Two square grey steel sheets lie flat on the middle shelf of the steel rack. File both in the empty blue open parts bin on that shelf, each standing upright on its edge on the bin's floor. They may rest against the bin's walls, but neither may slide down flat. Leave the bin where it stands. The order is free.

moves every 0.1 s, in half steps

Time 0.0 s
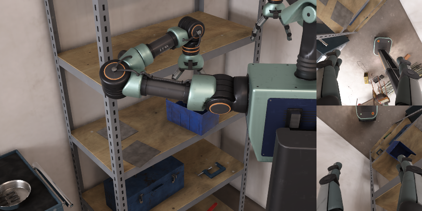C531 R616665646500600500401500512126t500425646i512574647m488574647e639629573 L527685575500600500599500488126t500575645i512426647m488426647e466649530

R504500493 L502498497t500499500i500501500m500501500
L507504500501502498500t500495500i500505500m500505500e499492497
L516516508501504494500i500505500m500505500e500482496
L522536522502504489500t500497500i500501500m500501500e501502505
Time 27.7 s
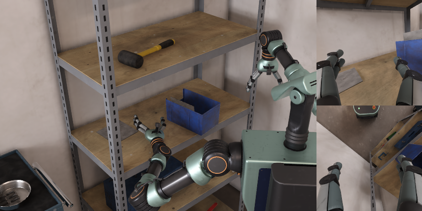C531 R616725646500600500401500512126t500425646i512574647m488574647e639689573 L483767658479482596594522524119t500569646i512432647m488433647e482767523

L436498567487518494500t500501500m500499500
L444504555485514493500t500499500
Re501510503 L451508543485510493500
L456510539485506493500
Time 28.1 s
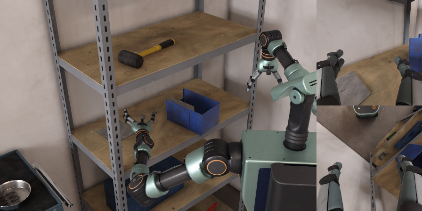C531 R616725646500600500401500512126t500425646i512574647m488574647e639689573 L473768669489491599597520513120t500569646i512432647m488432647e481764533

L460510535484504495500
L462512533483502494500
L451520536475498492500
L439526543466494491500
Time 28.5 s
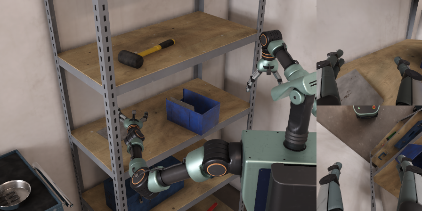C531 R616725646500600500401500512126t500425646i512574647m488574647e639690573 L464771677492503600598517507120t500569646i512432647m488432647e484764542

L427526540456490488500
L421520530450486486500
L431512510450484486500
L439504496454482487500
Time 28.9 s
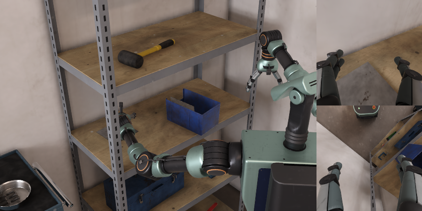C531 R616725647500600500401500512126t500425646i512574647m488574647e639690573 L446778685486539591599510511120t500569646i512432647m488432647e489756559

L459500487466484491500
L473498486478488494500
L489498491488492497500
hold
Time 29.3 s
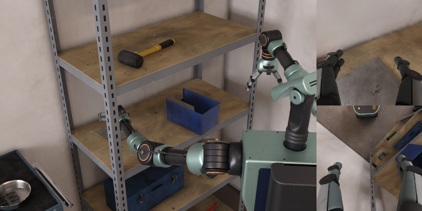C531 R616725646500600500401500512126t500425646i512574647m488574647e639690573 L439779683481555581598507519120t500569646i512432647m488432647e490749566

hold
L503496495
hold
hold
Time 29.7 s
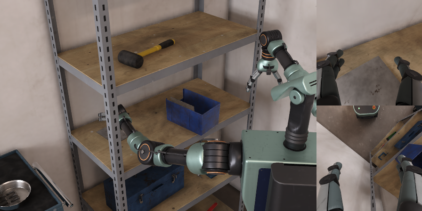C531 R616725646500600499401500512126t500425646i512574647m488574647e639690573 L439779683480556580598507519120t500569646i512432647m488432647e490750566

hold
L502496497
L502502497
L502512497
L503522495
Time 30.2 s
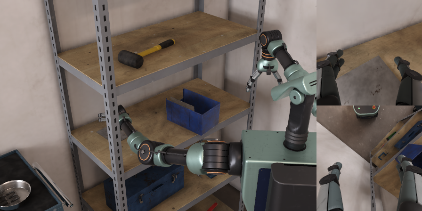C531 R616725646500600499401500512126t500425646i512574647m488574647e639690573 L439779683480556581598507519120t500569646i512432647m488432647e491750567

L503528495
L503528495
L505522496
L505522496
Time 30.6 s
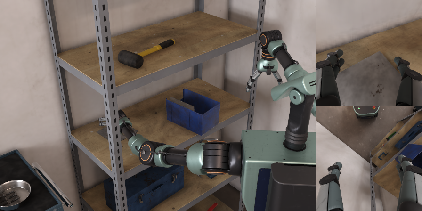C531 R616725646500600499401500512126t500425646i512574647m488574647e639690573 L439786683480556581598507519120t500569646i512432647m488432647e492751567

L502522497
L502522492
L504512486
L503512479
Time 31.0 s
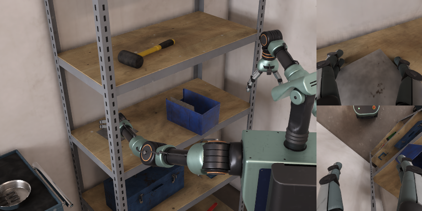C531 R616725646500600500401500512126t500425646i512574647m488574647e639690573 L439789683480555581598506519120t500569646i512432647m488432646e492752567

L505510473
L508510467495498501500
L510510464493494500500
L515510460491490499500
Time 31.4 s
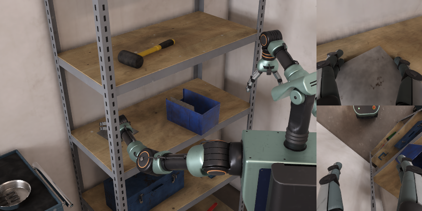C531 R616725646500600499401500512126t500425646i512574647m488574647e639690573 L440789678479556580597506522121t500570646i512432647m488431646e488756559

L521510454490486501500t500499500
L528508447490482501500m500502501
L533508441491480499500m500503501
L538508437491480499500
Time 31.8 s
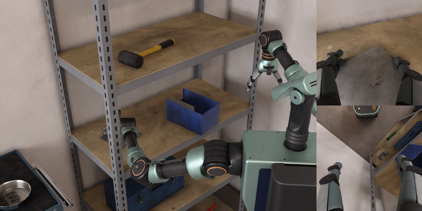C531 R616725646500600499401500512126t500425646i512574647m488574647e639690574 L445789669470559575594506533120t500569645i512432647m488430646e483759548

L542508434491478499500
L543508433491476499500m500504501
L546506432491476499500
L545506434492478498500m500504501
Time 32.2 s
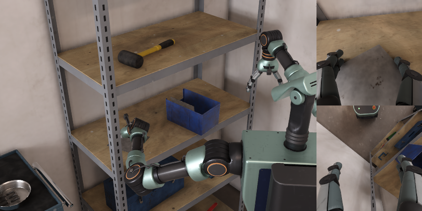C531 R616725646500600499401500512126t500425646i512574647m488574647e639690573 L453789656460562567588506548120t500569645i512432647m488431646e477757537

L546506435492478498500
L546506435490478497500m500504501
L548506436490478497500
L551504435492480498500
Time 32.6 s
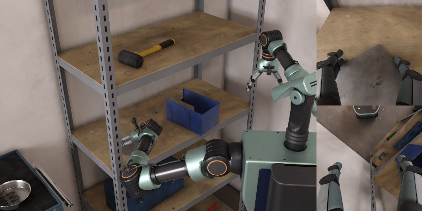C531 R616725646500600500401500512126t500425646i512574647m488574647e639690574 L462789644452566558580506560120t500570645i512432647m488432647e474753532

L550504437493482496500
L547504442493482496500
L542504450493486496500
L537504457495488497500
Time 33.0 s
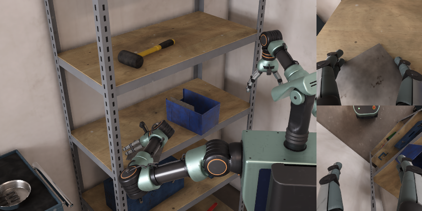C531 R616725646500600499401500512126t500425646i512574647m488574647e639690574 L471789634447568551573506568120t500570645i512432647m488432647e474753530

L530504466495492497500
L523504474495494497500
L520504479t500498501
L515500483497496498500
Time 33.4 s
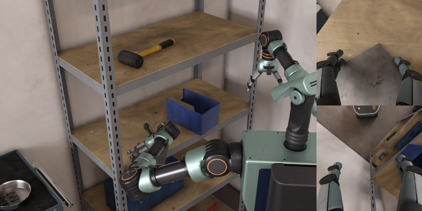C531 R616725646500600500401500512126t500425646i512574647m488574647e639690573 L476789629446570547569506572120t500570645i512432647m488432647e474754529

L506492490
L500480496m500502501
L499462497499500502500
L501460498m500499500
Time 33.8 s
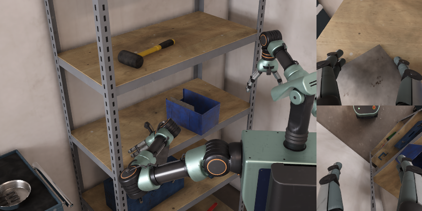C531 R616726646500600499401500512126t500425646i512574647m488574647e639690573 L477787628446571545568506573118t500568646i512432647m488434647e473752530

L502472497t500501499m500498499
hold
L499496497
hold
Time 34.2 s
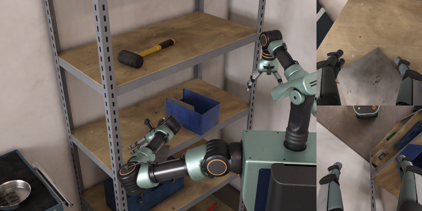C531 R616725646500600500401500512126t500425646i512574647m488574647e639690573 L477782628445571545568506573119t500569645i512432647m488433647e472750531

L505496496501504503500t500492500i500507500m500507500
L519494492502510513500t500487500i500512500m500512500
L536490487502518524500t500488500i500512500m500512500
L555486479502528536500t500492500i500511500m500512500
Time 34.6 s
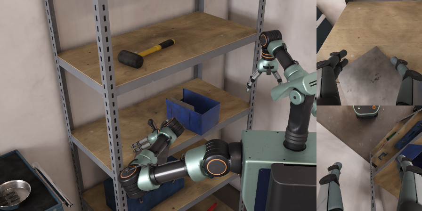C531 R616725646500600499401500512126t500425646i512574647m488574647e639691574 L480782627443566549573512568098t500558645i512443647m488443647e474754530

Re499494497 L565482474501534545500t500495500i500512500m500512500
L573482467501538552500t500496500i500512500m500512500
L570484461500538554500t500495500i500512500m500512500
L568492457496536556500t500493500i500512500m500512500
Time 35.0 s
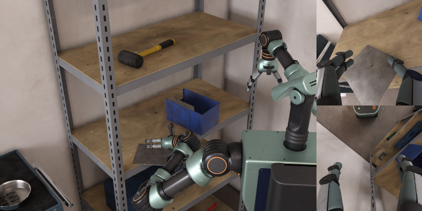C531 R616725646500600499401500512126t500425646i512574647m488574647e639689573 L494778622439545565579539548079t500552645i512456647m488457647e487774520

L559502456494534557500t500491500i500512500m500512500
L550514456490530559500t500490500i500512500m500512500
L543522456486528562500t500491500i500505500m500505500
L534530460483522562500t500489500i500505500m500505500
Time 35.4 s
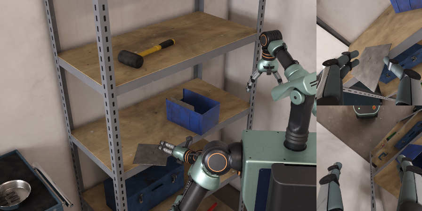C531 R616725646500600499401500512126t500425646i512574647m488574647e639690573 L505780613440525576564572527055t500541645i512469647m488469647e510788498

L524534463482518564500t500488500
L517536468481512563500t500496499i500505499m500505499
L510536476480510560500t500499500i500502500m500501500
L506536483479506558500t500496499i500503499m500503499
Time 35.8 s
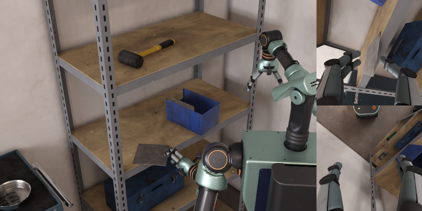C531 R616725646500600499401500512126t500425646i512574647m488574647e639690573 L509786607440511579533594512043t500533645i512472646m488473646e525788483

L499530490482504550500t500487497i500508498m500508498
L491520504488502535500t500497500i500499500m500499500
L488508512495502520500t500501501
hold
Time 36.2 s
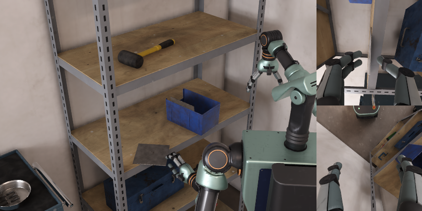C531 R616726646500600500401500512126t500425646i512574647m488574647e639690573 L507792607441500581501600500036t500527645i512474646m488474646e525788482

L497498501
hold
hold
L496498507t500496500i500505500m500504500
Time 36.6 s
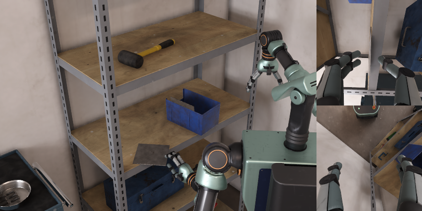C531 R616726646500600500401500512126t500425646i512574647m488574647e639690573 L507792608441500581500600500039t500529645i512472646m488472646e524788483

L487498518
L484498523t500496500m500504500
L484498523t500496500i500504500m500504500
L485498521t500496500i500504500m500504500
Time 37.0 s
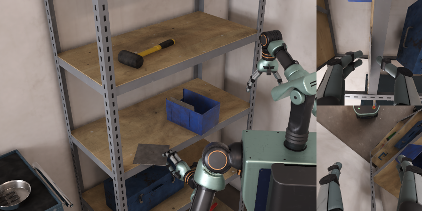C531 R616726646500600500401500512126t500425646i512574647m488574647e639690573 L504792611441500581500600500031t500525645i512477646m488476646e519788487

L485496521t500496500i500504500m500504500
R503498495 L487496518t500496500i500504500m500504500
L489498514t500496500i500504500m500504500
Lt500496500i500504500m500504500
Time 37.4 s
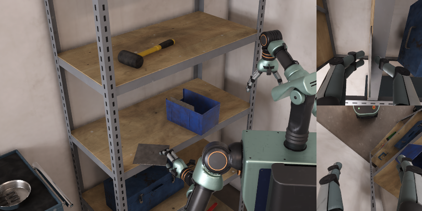C531 R616725646500600500401500512126t500425646i512574647m488574647e639690573 L501792616441500581500600500020t500519645i512482646m488481646e514788492

Lt500496500i500504500m500504500
Lt500496500i500504500m500504500
Lt500496500i500504500m500504500
Lt500496500i500504500m500504500
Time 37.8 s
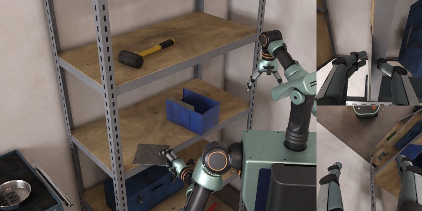C531 R616726646500600500401500512126t500425646i512574647m488574647e639690573 L500792617441500581500600500012t500515645i512486646m488485646e514788492

Lt500496500i500505500m500504500
Lt500496500i500505500m500504500
L501496498t500496500i500505500m500504500
L501488498t500501500i500505500m500504500
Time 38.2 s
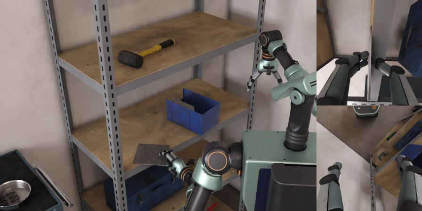C531 R616726646500600500401500512126t500425646i512574647m488574647e639690573 L500792617441500581500600500003t500511645i512491646m488490646e514788492

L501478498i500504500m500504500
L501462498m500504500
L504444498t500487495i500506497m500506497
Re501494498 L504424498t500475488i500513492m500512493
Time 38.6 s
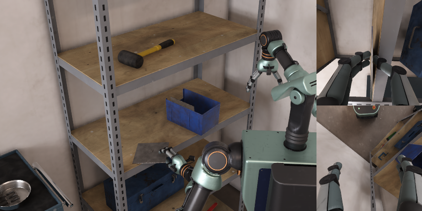C531 R616726646500600499401500512126t500425646i512574647m488574647e639691574 L500788617441500581500600500003t500516646i512496646m488494646e510787493

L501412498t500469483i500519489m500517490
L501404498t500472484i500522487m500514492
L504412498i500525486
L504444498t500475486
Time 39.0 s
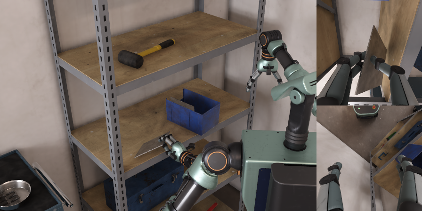C531 R616725646500600499401500512126t500425646i512574647m488574647e639690573 L500769617441501581501600499000t500510644i512493647m488496645e498781500

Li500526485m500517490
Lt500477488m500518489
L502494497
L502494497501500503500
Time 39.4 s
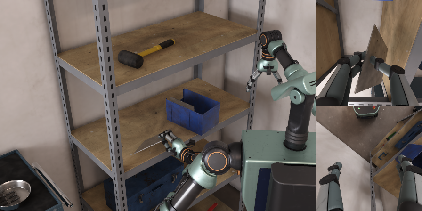C531 R616726646500600499401500512126t500425646i512574647m488574647e639690573 L500766617441501581501600500000t500509644i512492647m488496645e497780501

hold
L500484500
L500466504503500502500
L505442515508502498500
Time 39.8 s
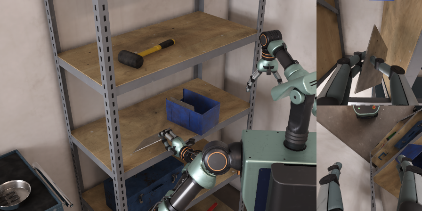C531 R616725646500600499401500512126t500425646i512574647m488574647e639690573 L500765617441501581501600499000t500509644i512492647m488496645e494779503

L515422530513504494500t500478489i500527484m500519489
L526410546520508491500
L535406558524510487500
L540408569528512484500
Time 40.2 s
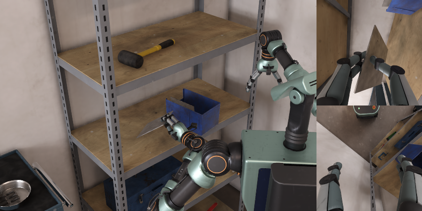C531 R615726646500600500401500512126t500425646i512574647m488574647e639690573 L504747627445495583509599512000t500509644i512493647m488496645e498783517

L546414575529514483500
L551420578529516480500
L556426578527516479500
L559430580527516479500
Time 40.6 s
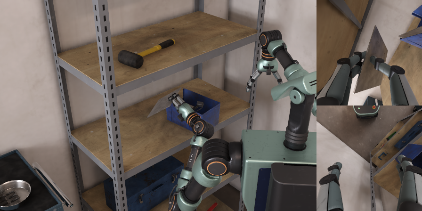C531 R616725646500600499401500512126t500425646i512574647m488574647e639690573 L514731644452487587526592528000t500509644i512493647m488496645e521791538

L564438580525514478500t500479489i500527483m500519488
L566444580522514476500
L570450577518514474500
L568460569514512473500
